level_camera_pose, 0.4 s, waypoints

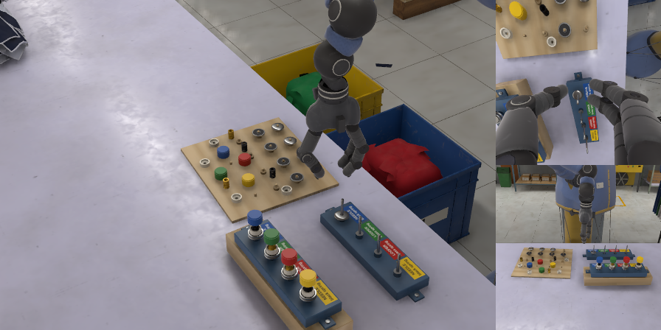R 131 1095 1361, 1 100 -1, 96 -1 29, 36, tips 0 -30 176, 15 29 178, -15 28 178. Base. Camera 2124, -3 62 78, 100 4 0
R533774590501600499596499529036t500500500i500500500m500500500 B500500500

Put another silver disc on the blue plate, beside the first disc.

R522775627501600500598499482036
